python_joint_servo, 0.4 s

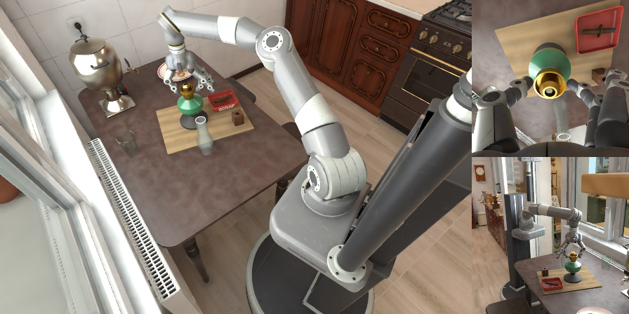R joints 38 64 65 54 -88 105 115, 755 -158 943, 0 -1 -100, -75 -66 1, 65, tips 0 -46 175, 30 107 171, 0 43 178, -30 107 170. Torso joints 678. Base. Camera 1 469 1656, 40 -48 -78, -81 -59 -5
arm.servo_j([0.661, 1.115, 1.128, 0.950, -1.536, 1.836, 2.007])
arm.gripper.move(0.065)
arm.move_thumb(0.000, -0.046, 0.175)
arm.move_index(0.030, 0.107, 0.171)
arm.move_middle(0.000, 0.043, 0.178)
arm.move_ring(-0.030, 0.107, 0.170)
torso.move(0.678)
base.move(0.000, 0.000, 0.000)

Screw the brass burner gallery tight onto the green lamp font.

arm.servo_j([0.670, 1.122, 1.153, 0.959, -1.557, 1.837, 1.231])
arm.gripper.move(0.066)
arm.move_thumb(0.000, -0.045, 0.175)
arm.move_index(0.030, 0.124, 0.157)
arm.move_middle(0.000, 0.044, 0.178)
arm.move_ring(-0.030, 0.123, 0.158)
